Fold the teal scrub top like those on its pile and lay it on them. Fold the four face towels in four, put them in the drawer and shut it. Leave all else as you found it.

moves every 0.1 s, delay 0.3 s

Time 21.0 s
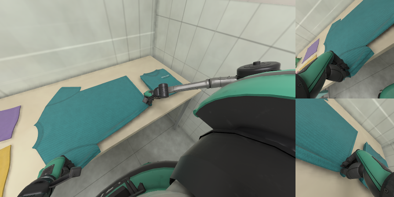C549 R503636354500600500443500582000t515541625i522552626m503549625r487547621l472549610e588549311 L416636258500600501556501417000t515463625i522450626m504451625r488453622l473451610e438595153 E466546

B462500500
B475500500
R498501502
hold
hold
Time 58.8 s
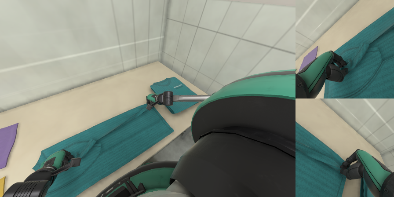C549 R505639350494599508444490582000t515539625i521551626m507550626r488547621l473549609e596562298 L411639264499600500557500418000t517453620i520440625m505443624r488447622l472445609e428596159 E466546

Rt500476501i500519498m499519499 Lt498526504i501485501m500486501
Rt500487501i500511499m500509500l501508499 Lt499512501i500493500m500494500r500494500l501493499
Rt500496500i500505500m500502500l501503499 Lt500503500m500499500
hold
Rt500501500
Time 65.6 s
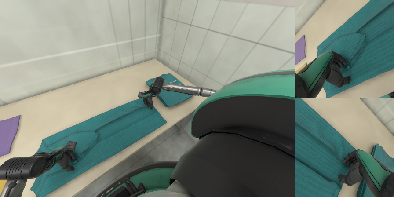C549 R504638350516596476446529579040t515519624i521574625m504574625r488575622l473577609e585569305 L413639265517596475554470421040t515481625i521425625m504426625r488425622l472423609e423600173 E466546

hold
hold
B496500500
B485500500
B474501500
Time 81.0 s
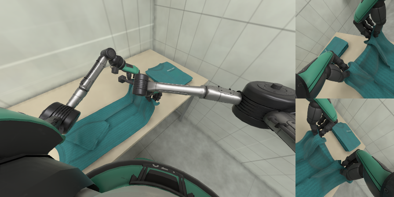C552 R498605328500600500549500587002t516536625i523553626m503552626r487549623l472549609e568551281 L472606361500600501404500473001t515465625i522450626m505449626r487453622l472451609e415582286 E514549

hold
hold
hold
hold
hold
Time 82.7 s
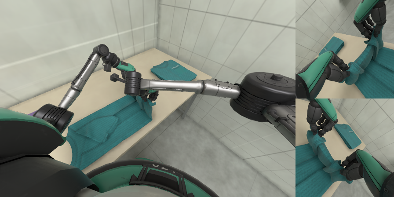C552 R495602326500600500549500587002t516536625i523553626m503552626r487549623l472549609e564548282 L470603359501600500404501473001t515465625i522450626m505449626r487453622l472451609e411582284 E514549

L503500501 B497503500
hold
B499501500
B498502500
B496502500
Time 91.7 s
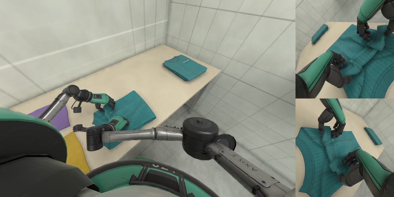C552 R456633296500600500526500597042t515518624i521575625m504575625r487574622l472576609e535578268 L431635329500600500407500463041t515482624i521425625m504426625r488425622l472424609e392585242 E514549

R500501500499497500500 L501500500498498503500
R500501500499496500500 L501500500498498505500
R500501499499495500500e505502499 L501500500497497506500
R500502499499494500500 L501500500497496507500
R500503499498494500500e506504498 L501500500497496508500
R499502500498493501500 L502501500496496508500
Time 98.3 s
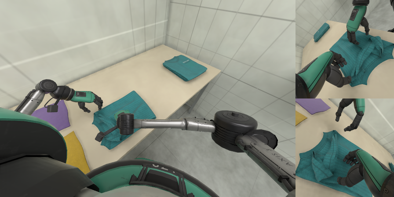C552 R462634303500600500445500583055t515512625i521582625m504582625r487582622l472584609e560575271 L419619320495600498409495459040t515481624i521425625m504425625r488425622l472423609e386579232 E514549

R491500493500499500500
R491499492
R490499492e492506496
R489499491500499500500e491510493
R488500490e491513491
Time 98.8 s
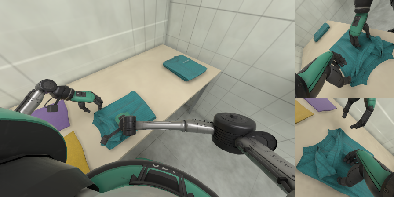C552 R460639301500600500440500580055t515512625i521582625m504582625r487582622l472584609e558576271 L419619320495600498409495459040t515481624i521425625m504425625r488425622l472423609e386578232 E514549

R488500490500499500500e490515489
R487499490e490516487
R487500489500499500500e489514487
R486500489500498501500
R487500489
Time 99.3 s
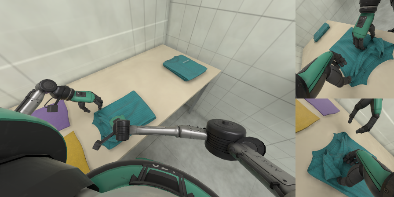C552 R454638296500600500439500579055t515512625i521582625m504582625r487582622l472584609e553583265 L419619320495600498409495459040t515481624i521425625m504425625r488425622l472423609e386578232 E514549

R487500489500499500500
R487500489e488497502
R487500489500498500500t501500500e489496503
R488500490500497500500
R489501490500497500500
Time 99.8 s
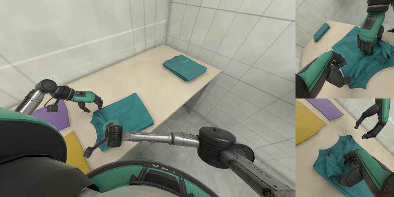C552 R447639290500600500437500578055t515512625i521582625m504582625r487582622l472584609e547585264 L419619320495600498409495459040t515481624i521425625m504425625r488425622l472423609e386578232 E514549

R489500490500498500500
R490500491500498500500
R490500492500498500500
R491500493500498500500
R493500494500498500500
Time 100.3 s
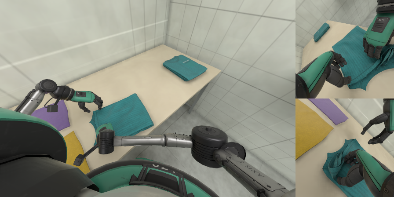C552 R441639285500600500434500575055t515512625i521582625m504582625r487582622l472584609e541584264 L419619320495600498409495459040t515481624i521425625m504425625r488425622l472423609e386578232 E514549

R496500497
R499500499
hold
hold
hold
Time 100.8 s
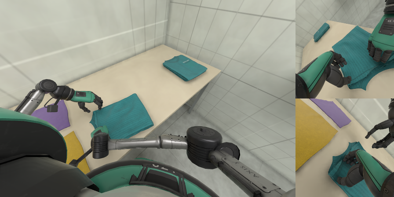C552 R437639282500600500432500573055t515512625i521582625m504582625r487582622l472584609e539584263 L419619320495600498409495459040t515481624i521425625m504425625r488425622l472423609e386578232 E514549

R501489500500502500500t500504500i500495500m500496500r500495500l500495500 L504500503t500502500i500498500m500498500r500498500l500498500
R502479500500504500500t500505500m500495500 L509500507500501500500
R502473500500505500500t499500500i500499500m500499500r500495500 L511499509
R503474501500506500500t500513498i500494499m500497499r500495500l500496500 L512499510500501500500
R508483504500508500500t500502500i500498500m500498500r500499500l501500500 L513500510500502500500
R513492507500510500500t501508499i500496500m500497500r500496500l500496500 L514500511
R516497509500512500500t500496501i500501501m500500501r500502500l500501500e508495506 L515500511501501500500
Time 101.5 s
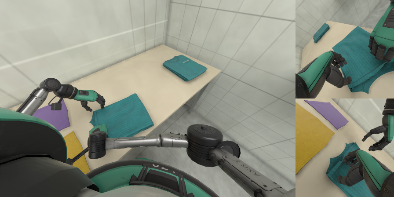C552 R438630282500600500436500577048t515515625i521578625m504578625r487577622l472579609e539582265 L422619323495600498408495460044t515483624i521424625m504423625r488423622l472421609e386578237 E514549

R518498510500513500500e508492508 L516500511501502500500
R519497510500513500500e508493507 L517501512500502500500
R519497510500514499500t500498500e507494506 L518502512500502501500
R519497510500515499500e506495505 L519503512500503501500
R520497511500515500500e507496504 L519503512500503501500
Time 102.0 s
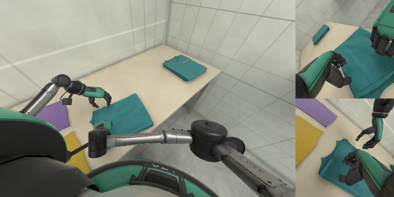C552 R447626287499600500456500590043t515518625i521576626m504576626r487577622l472578609e543580268 L431620330495600498407494464044t515483624i521424625m504423625r488423622l472421609e386578246 E514549

R521496511500515500500e508497503 L519503512500502500500
R521497511500515500500e507498502 L520503512500502500500
R521497512500516500500 L521503513501503501500
R522498513499516500500 L521502513501503501500
R523500514498516500500 L521503513500503500500
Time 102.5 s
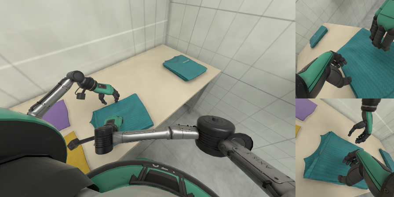C552 R456625292499600500481500598044t515517625i521576626m504576626r487577622l472578609e548578270 L441621336493600497406493468044t515483624i521424625m504423625r488423622l472421609e389579257 E514549

R523501515498516500500 L521503513500503500500
R523502516498516500500 L521503513
R523502515498515500500e509497502 L520503512500502501500
R523502515498515500500e510492506 L520502512500503501500
R523501515498515501500e510489507 L519502512501503501500
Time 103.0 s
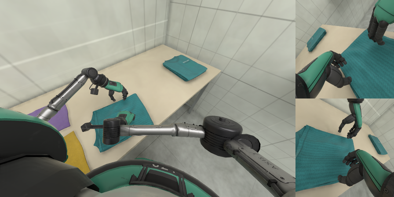C552 R469624300498600498511502599044t515517625i521576626m504576626r487577622l472578609e552579269 L452623343492600498404491473044t515483624i521424625m504423625r488423622l472421609e397582267 E514549

R522501514498515501500e509488507 L519503512501503500500
R521501514498514500500e508487507 L519502512500502500500
R520502513498513500500e507488507 L518503511500502501500
R520501513498513500500e508488507 L517502511500502501500
R519501512498512500500e507488507 L516502510500502500500
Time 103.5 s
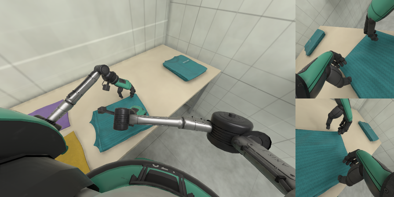C552 R481626307496600495538507592044t515517625i521576626m504576626r487577622l472578609e557573272 L463625349490600498403490478044t515483624i521424625m504423625r488423622l472421609e406584276 E514549

R518501512498512500500e507487507 L515502510501502500500
R516501511498511501500e506487506 L514502509501502501500
R515500510499510501500e507487505 L514501508500502501500
R515500509499509500500e505486506 L512501507
R513500508499508500500e503487505 L511501506500501500500
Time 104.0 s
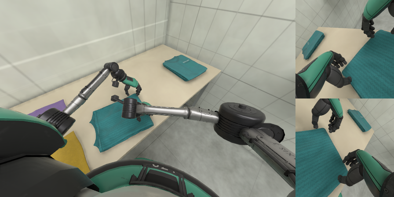C552 R491626314493599492559510580044t515517625i521576626m504576626r487577622l472578609e561567276 L472627355489599498402489482044t515483624i521424625m504423625r488423622l472421609e415584283 E514549

R507500505499505500500e501492503 L507500504
hold
R500500499
hold
hold
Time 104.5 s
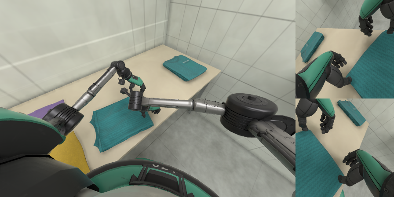C552 R497627318491599491569512571044t515517625i521576626m504576626r487577622l472578609e563562278 L477627358488599498402488484044t515483624i521424625m504423625r488423622l472421609e419584286 E514549

L500500500
R500502500 L500502500
R500506500 L500506500
R500509499 L500510499
R500511499 L500512499
R500512499 L501513499
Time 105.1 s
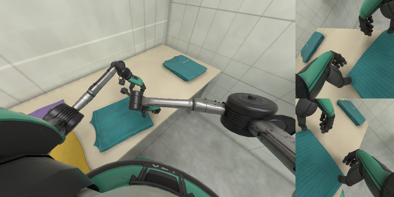C552 R497628318492599491569512572044t515517625i521576626m504576626r487577622l472578609e563562278 L477629358488599498402488484044t515483624i521424625m504423625r488423622l472421609e419584286 E514549

R500513499 L502514499
R500514499 L501514499
R500514500 L501514499
R501514500 L501514499
R501513499 L501514498
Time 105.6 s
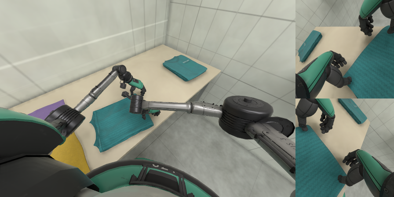C552 R497634317492599491569512572044t515517625i521576626m504576626r487577622l472578609e562565277 L477635358488599498402488484044t515483624i521424625m504423625r488423622l472421609e420586285 E514549

R500511499 L501512499
R500509499 L500511499
R500507500 L500508499
R500504500
Ri500501500 Lt500499500
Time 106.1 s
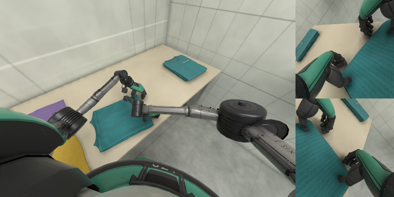C552 R497641317492599491569512572044t515517625i521576626m504576626r487577622l472578609e561567276 L478642358488599498402488484044t515483624i521424625m504423625r488423622l472421609e422587284 E514549

hold
Lt501498500
Li501498501
Rm500500499 L499505499
L499504499i501497501
L499504499t501498500
Lt501498500
Rm500500501 Lt501498500
Ri500501500 Lt501498500
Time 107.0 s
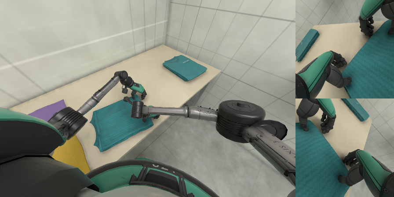C552 R497642318492599492569512572044t515517624i521576625m504576625r487577622l472578609e560567276 L478642358488599498402488484044t515483624i521424626m504424625r488423622l472421609e422587284 E514549

Rr500499500l500498500 Li500499500m500501500r500501500
Rt500505500i500496500m500495500r500494500l500494500 Lt500494500i500505500m500505500r500505500l500504500
L499504499t500495500
Rt500505500i500496500m500495500r500494500l500494500 Lt500495500i500506500m500505500r500505500l500504500
Rt500505500i500495500m500495500r500494500l500495500 Lt500495500i500506500m500505500r500505500l500504500
Rt500506500m500495500r500494500l500495500 Lt500495500i500506500m500505500r500505500l500504500
R501503500i500496500m500495500r500494500l500495500 Lt501494500i500506500m500505500r500505500l500505500
Rt500507500i500495500m500495500r500494500l501495500 Lt501493500i500506500m500505500r500505500l500505500
Rt500502499m500495500r500494500l501495500 Lt501498500i500506500m500505500r500505500l500505500
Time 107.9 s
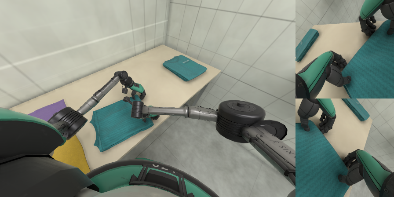C552 R497642318491599491569512572034t515520625i521569625m504568625r487567622l472569609e561567276 L478642358488599498402488484032t514480625i521432626m504432625r488432622l472428609e422587284 E514549

Ri500495500m500495500r500494500l500495500 Li500507499m500505500r500505500l500506500
Ri500495500m500495500r500494500l500496500 Li500507499m500505500r500505500l500506500
Rt500502500i500495500m500494500r500494499l500496500 Li500506500m500505500r500505500l500506500
Ri500495500m500494500r500494499l500495500 Li500505500m500505500r500505500l500506500
Ri500495500m500494500r500494500 Li500506500m500505500r500505500l501506500
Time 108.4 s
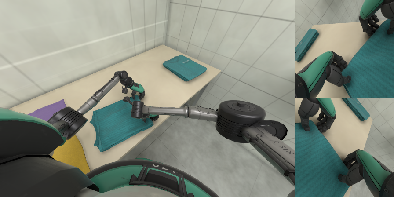C552 R497642317491599491569513572027t515520624i521563625m504560626r487557622l472561609e561567276 L477642358487599498402487484024t515480625i521441625m504440625r488440622l472437610e422587284 E514549

Ri500494500m500494500r500495500l500495500 Li500507499m500506500r500505500l501506500
Ri500494500m500494500r501495500l500495500 Li500508499m500506500r500505500l500506500
Ri500494500m500494500l500495500 Li500507498m500506499r500505500l500506500
Ri500493499l500496500 Lt500492499i499503499m500501499r500505500
Ri500493498m500497499 Lt501477495i499508497m501504498
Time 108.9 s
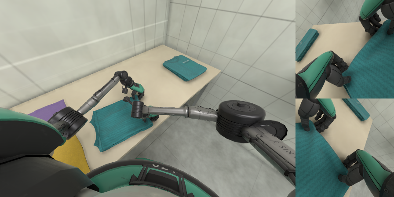C552 R497642317491599491569513572019t515520625i521555626m504551626r487549622l472553609e561567276 L478642358487599498402487484017t515480625i521448626m504448626r488448622l472447610e422587284 E514549

Rt501521496i499491496m500495497 Lt503465489i498515493m501507496
Rt503534490i499486493m501492495 Lt504460484i498519491m501510495
Rt504541485i498482492m501491495 Li497518491
Lt504466486i498519491m500510495
Rt503537485 Lt504466486i497520490
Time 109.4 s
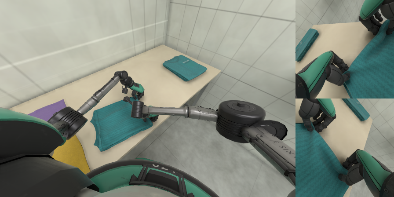C552 R497642317491599491569513572005t516526624i522546624m504545625r488547622l472549609e561567276 L478642358487599498402487484003t515470623i521452625m505451625r487452622l472451610e422587284 E514549

R501503500t503538484i497483491 L499504499t504465485m501511495
R500503499 Lt504464485m503511495
L498504500t504463484
hold
R500503499 L498504499
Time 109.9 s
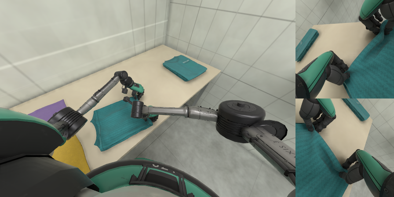C552 R497642317491599491569512572003t516528624i521546624m507546625r488547622l472549609e560567276 L477642358488599498402488484002t515469624i522452625m503452626r487452622l472451610e422587284 E514549

L498504499
R500504499
R499504498 L497504500
R499503498
L497504499
R499503498 L497504499
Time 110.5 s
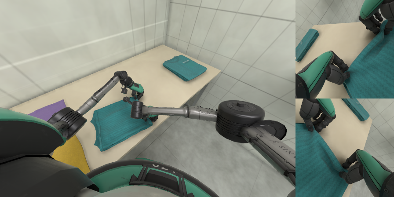C552 R496642317491599491569512571003t516528624i521546624m507546625r488547622l472549609e560567276 L477642357488599498402488484002t516468624i522452625m505451626r487452622l472451610e421587284 E514549

hold
R499504498 L497504500
R499504498 L496504500
R498503498
hold
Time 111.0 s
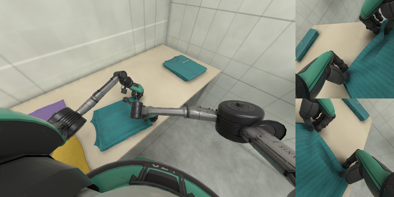C552 R496642317491599492569512571003t516528624i521546624m507546625r488547622l472549609e560567276 L476642357488599498402488484002t516468624i522451625m505451626r487452622l472451610e421587284 E514549

L497504500
hold
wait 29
R499495498 L496496500500501499500
R498487498500501499500 L495487499
R497479499501502499500 L495480499
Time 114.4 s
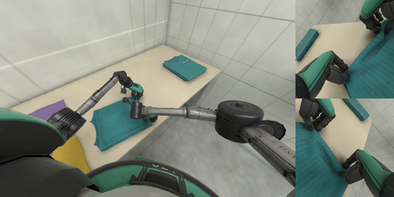C552 R496642317491599491569512571003t516529624i521546624m507546625r488547622l472549609e560567276 L476642357488599498402488484002t516468624i522451625m505451626r487452622l472451610e421587284 E514549

R496474499501501499500 L496475500500500499500
R497471499501501499500 L496471500500500498500
R497470499502501498500 L496469499501501498500
R496469498503501497500 L496468499501500496500
R496468498504500495500 L495467499501500494500
